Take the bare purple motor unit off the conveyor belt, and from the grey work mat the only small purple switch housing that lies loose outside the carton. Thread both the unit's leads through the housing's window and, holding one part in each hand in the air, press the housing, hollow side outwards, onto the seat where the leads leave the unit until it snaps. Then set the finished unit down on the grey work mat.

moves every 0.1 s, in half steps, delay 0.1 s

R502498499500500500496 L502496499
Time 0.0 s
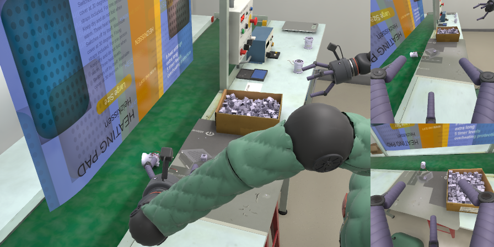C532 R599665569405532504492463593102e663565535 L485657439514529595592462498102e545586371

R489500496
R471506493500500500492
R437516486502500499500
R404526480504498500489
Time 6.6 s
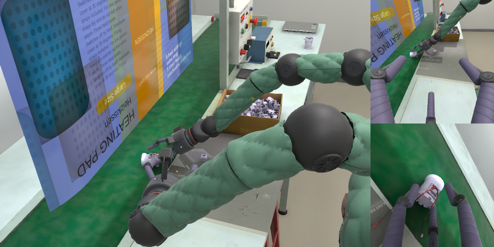C532 R461725549413549501452414520056e576635532 L485657439515529595592461498102e545585371

hold
hold
hold
hold
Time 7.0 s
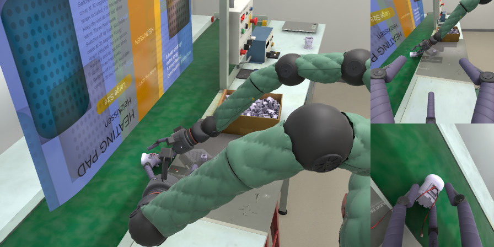C532 R461725549413549501452414520056e576635532 L485657439515529595592461498102e545585371

hold
hold
hold
hold
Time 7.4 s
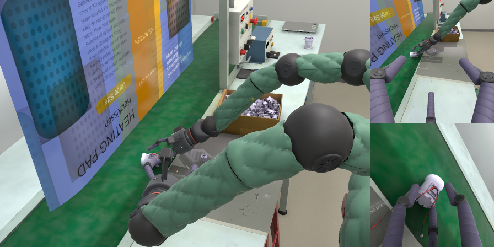C532 R461725549413549501452414520056e576635532 L485657439515529595592461498102e545585371

hold
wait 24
R504494500
R506480499
R510462498
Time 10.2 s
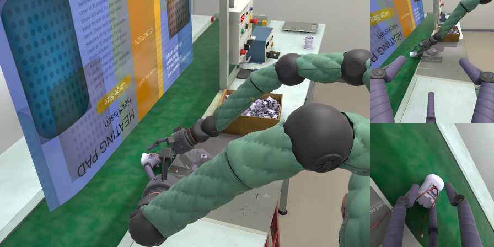C532 R461725549413549501452414520056e576635532 L485657439515529595592461498102e545585371

R523440492e510440509
R536430487
R540440487
R537458489
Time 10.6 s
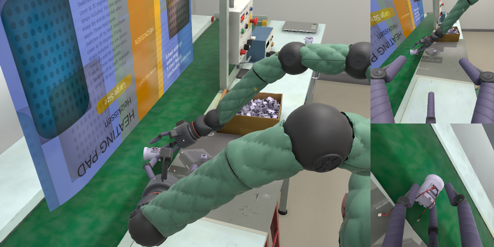C532 R464716548413549501453414520056e578626533 L485657439515529595592461498102e545585371

R525478492
hold
hold
hold
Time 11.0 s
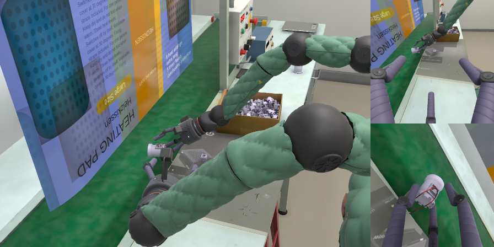C532 R468712547413549501452414520056e581619534 L485657439515529595592461498102e545585371

hold
hold
hold
hold
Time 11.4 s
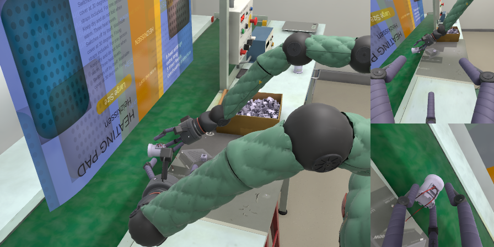C532 R468712547413549501452414520056e581619534 L485657439515529595592461498102e545585371

hold
hold
hold
hold
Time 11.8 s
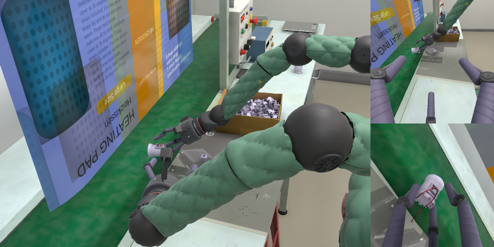C532 R468712547413549501452414520056e581619534 L485657439515529595592461498102e545585371

hold
hold
hold
hold
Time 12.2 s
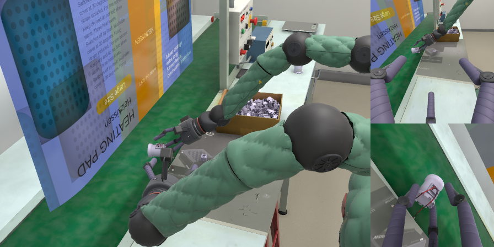C532 R468712547413549501452414520056e581619534 L485657439515529595592461498102e545585371

hold
hold
hold
hold
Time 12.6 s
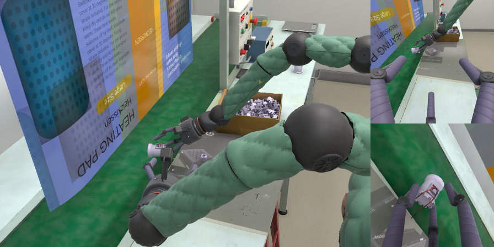C532 R468712547413549501452414520056e581619534 L485657439515529595592461498102e545585371

hold
hold
hold
hold
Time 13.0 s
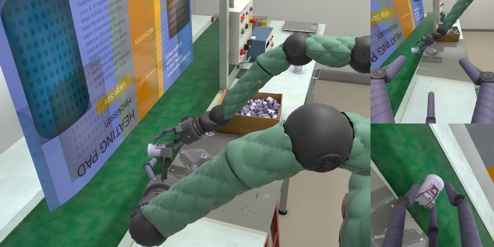C532 R468712547413549501452414520056e581619534 L485657439515529595592461498102e545585371

hold
hold
hold
hold
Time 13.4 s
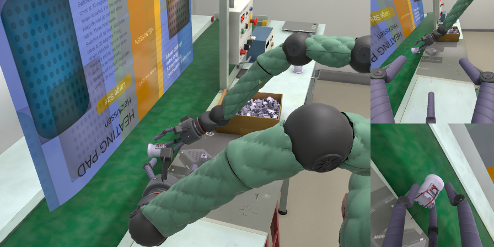C532 R468712547413549501452414520056e581619534 L485657439515529595592461498102e545585371

hold
hold
hold
hold
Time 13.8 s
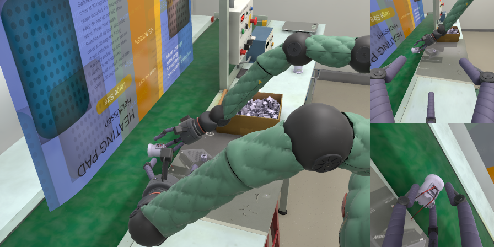C532 R468712547413549501452414520056e581619534 L485657439515529595592461498102e545585371

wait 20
R512482493
R523468483499498503500
R541448459498484505500
R555440431495466509500
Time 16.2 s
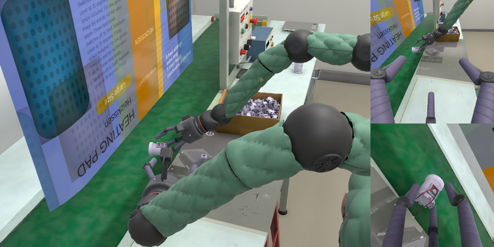C532 R471708544412548499453414520056e583614534 L485657439515529595592461498102e545585371

R565436407492444517500
R570440389489428524500 L502498504500500500491
R572448380487418530500 L497508514
R572456373486416532500 L493522529498502501483
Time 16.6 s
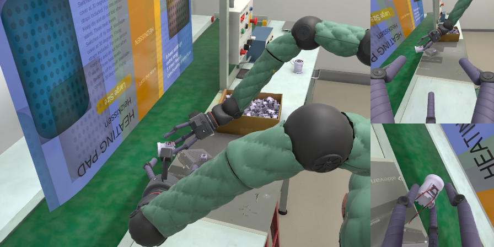C532 R479699530412539472457410509056e587608537 L485657439515529595592461498102e545585371

R567464378484420533500 L487542551494510501500
R561470384484426533500 L483558568487516499477
R553476399484434533500 L483568581482524499500
R545480411484440533500 L487572586478528499496
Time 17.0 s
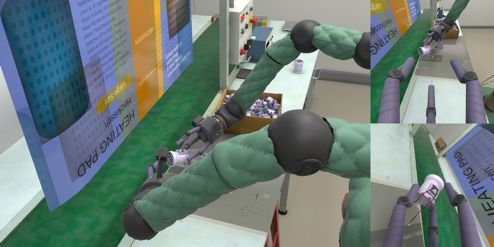C532 R489694510428520434473404501056e587612540 L482665448521533592592461494076e540591375

R534484422485448530500 L497572589476532499500
R527488430487456525500 L502570586474534500500
R518492440491470519500 L511564582476532499500
R510494448493480514500 L516556574482526499500
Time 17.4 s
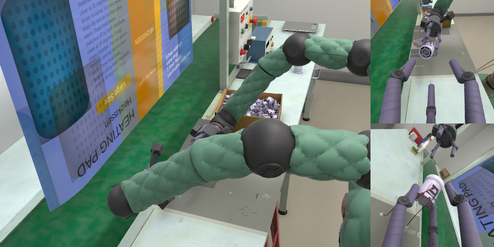C532 R494692498448503415488401503056e582621538 L481677462537545581589459482072e532602389

R504496459 L520542557488516498500
R501498471 L519528540
R500498485
L508504509
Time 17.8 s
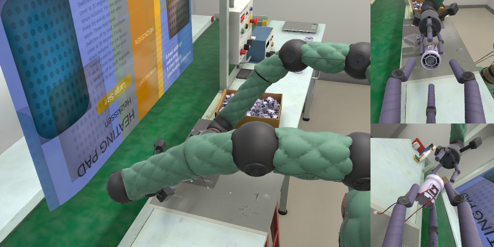C532 R494692491453499412493400505056e579624535 L484685472545550574587456476072e528611400

hold
hold
R502496499
hold
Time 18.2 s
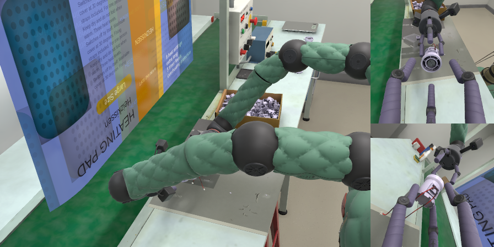C532 R494692491453499412493400505056e579625535 L484685472545550574587456476072e528611400

hold
hold
L504494498
R503496497
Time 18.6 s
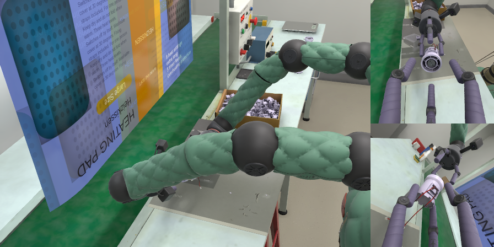C532 R494692491453499412493400505056e579625535 L484685472545550574587456476072e528611400

L504494498
hold
R502496499
hold
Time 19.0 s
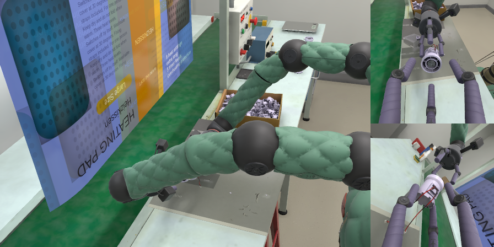C532 R494692490453499412493400505056e578624535 L484685472545550574587457476072e529610400

hold
hold
hold
hold
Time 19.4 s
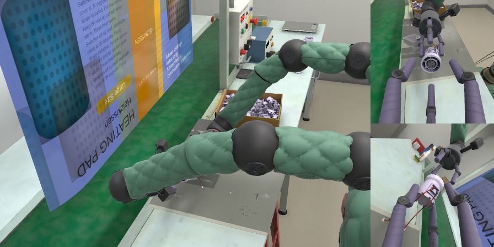C532 R494692490453499412493400505056e578624535 L484685472545550574587457476072e529610400

hold
hold
hold
hold
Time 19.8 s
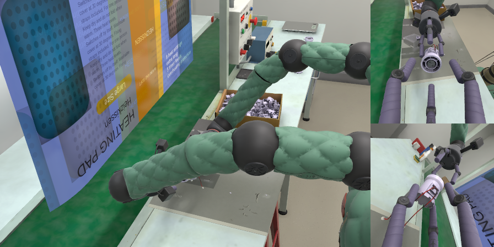C532 R494692490453499412493400505056e578624535 L484685472545550574587457476071e529610400

L509506511
L515516524499498498500
L523526538
L525528544
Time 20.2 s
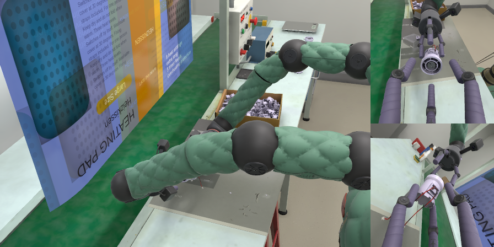C532 R494692490453499412493400505056e578624535 L485686474545550574587456477071e529611401

L526526541
L524522535
L517514525498500501500
L512508519
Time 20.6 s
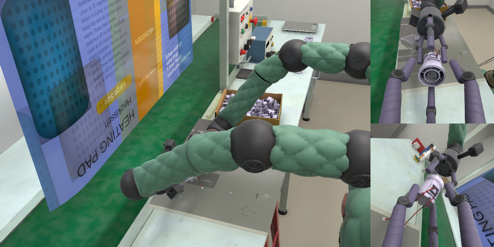C532 R494692490453499412493400505056e578624535 L489691481545550574587456477072e529612404

hold
L506500504500500500500
hold
L502498499500500500460
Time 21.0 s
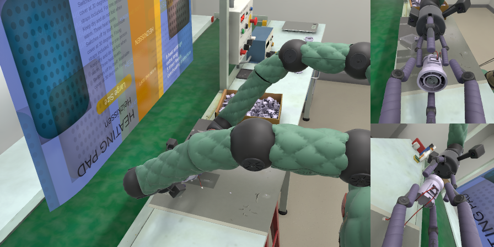C532 R494692490453499412493400505056e578624535 L490692483545550574587455477072e529613406

L501496497500500500460
L501496497500500500460
hold
hold
L502496499500500500460
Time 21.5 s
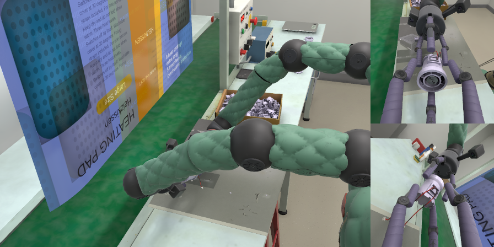C532 R494692490453499412493400505056e578624535 L490692483545550574587455477058e529613406

L503496501500500500460
L503496501500500500490
L504496500500500500490
L504496500500500500490
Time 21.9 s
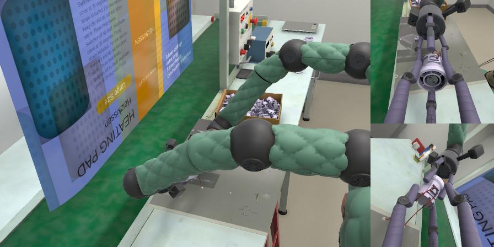C532 R494692491453499412493400505056e579624535 L490692483545550574587455477047e529613406

hold
hold
hold
hold
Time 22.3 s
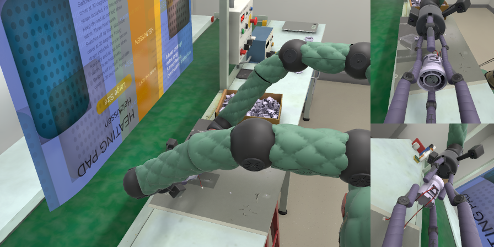C532 R494692491453499412493400505056e579624535 L490692483545550574587455478047e529612406

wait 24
R501496497500500500516
hold
hold
hold
L502498499
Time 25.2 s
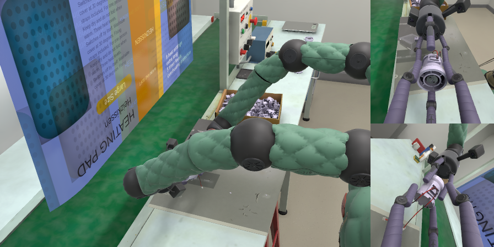C532 R494692490453499412493400505073e578624535 L490692483545550574587455477047e529612406

hold
R507496510
R515496526
R530494555
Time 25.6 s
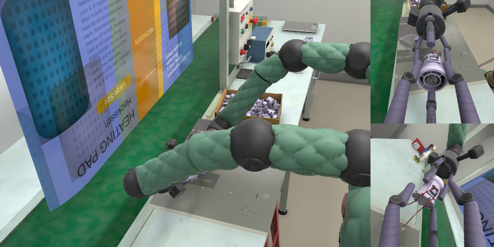C532 R495692491453499412493400505072e579624535 L490692483545550574587455477047e529613406

R548490586
R562482615499502498500
R571468631495508493500
R575454635490516487500 L507498501503504507500
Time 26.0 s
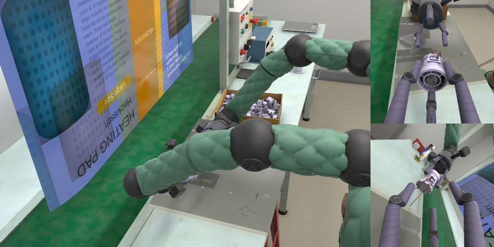C532 R502690506452499412492400506072e584623541 L490692483545550574587455477047e529613406

R576442633482526479500 L514502503507512521500
R579434629479530476500 L520502507512526543500
R582430626476532475500 L520500511517542565500
R587434626477530477492 L519496514519556581500
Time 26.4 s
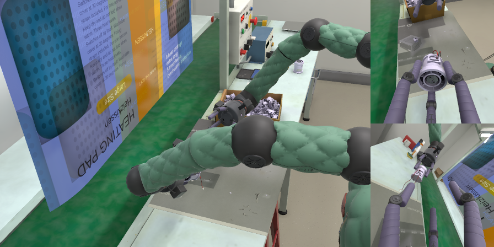C532 R515681528440497420483403517072e598615552 L492693484544554572590470468047e529611406

R591438626479528481500 L513492516521566589500
R596446627482524484485 L516492517522572591500
R597452626483522486500 L517490519521576589500
R600460622484518487477 L520488517519580585500
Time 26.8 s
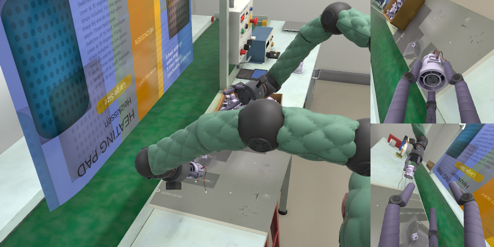C532 R530671550427495431476408532072e615605558 L495693487539566564574519435047e533604409

R601470620487514490500 L525488518516582582500
R596478611491510493490 L529490518514586579500
R585484596 L533492516513588575500
R569488575497502499500 L537494515511592571500
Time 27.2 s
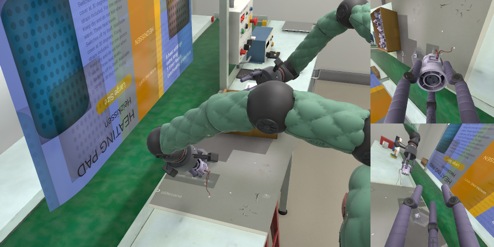C532 R547667570422495438474412541043e628602562 L499692490533578553520550415047e537597413

R551492554 L540498511508594570500
R535494535 L541500511507596567500
L543502508505598563500
L545506504503602558500
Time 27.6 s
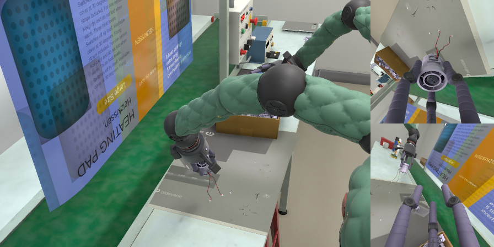C532 R556666579421495439474413542043e633605565 L505692493526587541454549426047e543591417

L546510502499604555500
L545510498498604551500
L546512496496606547500
L543514493495608544500
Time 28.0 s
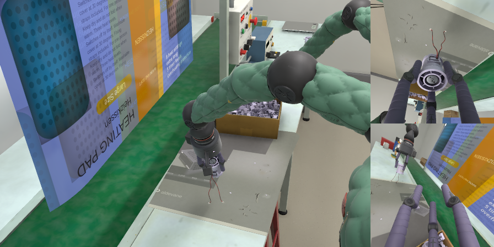C532 R556666580421495438474413542042e634605565 L513694493518594528409526469047e548586421

L541518489491610539500
L538518486489610535500
L532516484487612532500
L531518480484612529500
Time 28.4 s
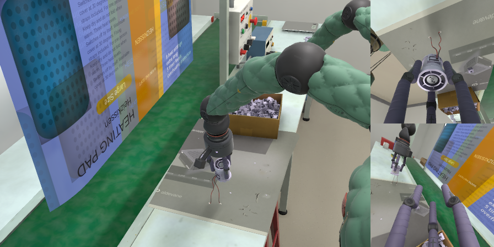C532 R556666580421495439474413542043e634605565 L519697492509598515405504530047e552584425

L533522480482612525500
L538532482482596519500
L547544488488570512500
L554554494492540506500
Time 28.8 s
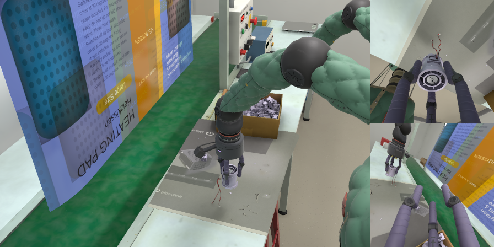C532 R556666580421495439474413541043e634605565 L525702489501600502439499579047e556583429

L558558497
L553558501
L548554501500502500500
L539552501
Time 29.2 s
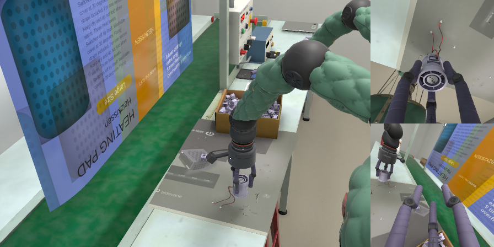C532 R556666580421495439474413541043e634605565 L533712489499600499449500586047e557586434

L530546498
L521540498
L514532498
L510526498
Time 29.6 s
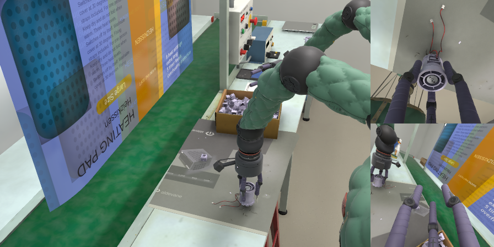C532 R556666580421495439474413541043e634605565 L538720489499600499450500586047e557591437

L504518498
L502510499
L501504497
hold
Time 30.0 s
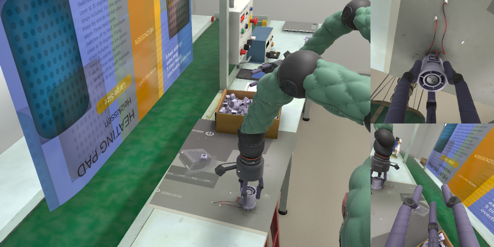C532 R556666580421495439474413541043e634605565 L539724489499600499449500586047e557593438

hold
hold
hold
hold
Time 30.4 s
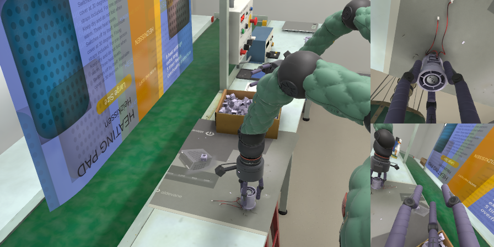C532 R556666580421495439474413541043e634605565 L539724489499600499450500586047e557594438

hold
R500496496
hold
hold
L501498497500500500523
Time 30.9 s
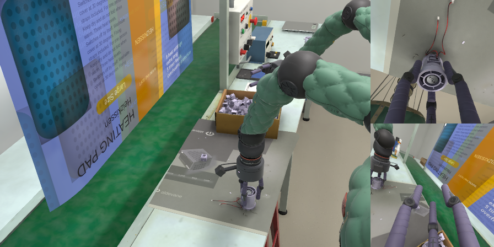C532 R556666579421495439474413541043e633605565 L539724489499600499450500586047e557594438

hold
hold
hold
hold
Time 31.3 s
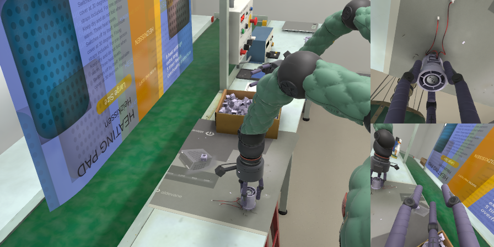C532 R556666579421495439474413541043e633605565 L539724489499600499450500586051e557594439

hold
hold
hold
L501486497
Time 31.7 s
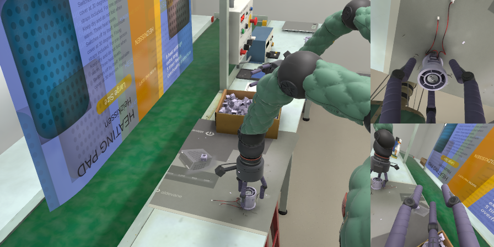C532 R556666579421495439474413541043e633605565 L539724489499600499450500586071e557594439

L501468497
L499436503
L497400512
L489380535502512506500
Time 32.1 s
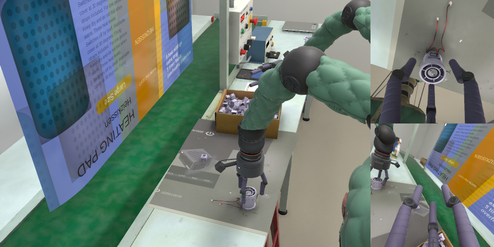C532 R556666579421495438474413541043e633605565 L539716490499600499449500586071e559588436

L479384563503536516500
L469408590500558526500
L461436608499574533500
L455462619494580537497
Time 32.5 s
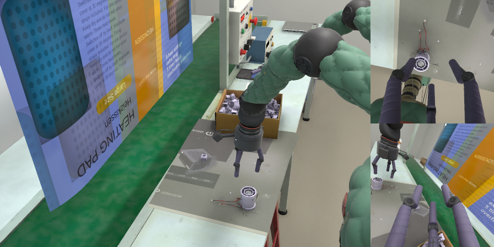C532 R556666579421495439474413541043e633605565 L534700503487599502475495597071e565581440

L451480630492580538500
L449494635488576538491
L446506638486574539500
L446520634482572540492
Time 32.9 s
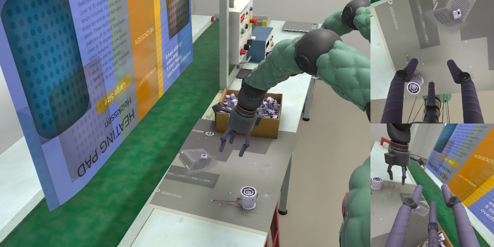C532 R556666579421495439474413541043e633605565 L527698522470595505515499599061e568586450

L448530627480570539500
L452538612479562537493
L457542592481552532500
L466542567487538525500
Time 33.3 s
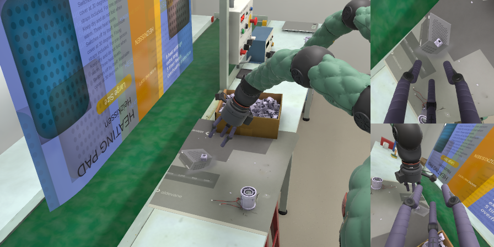C532 R556666580421495439474413542043e633605565 L518703544454588509550518585048e570602465

L474538541492524517500
L485528520
L492516506
L497506499
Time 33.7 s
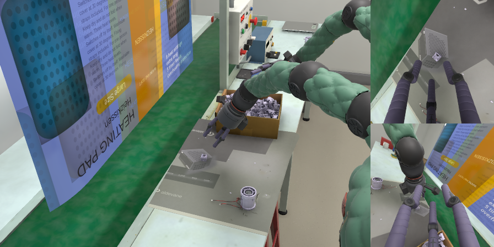C532 R556666579421495439474413541043e633605565 L514710551447584511559527576048e571615471

hold
hold
hold
L495508498
L488524498500502500500
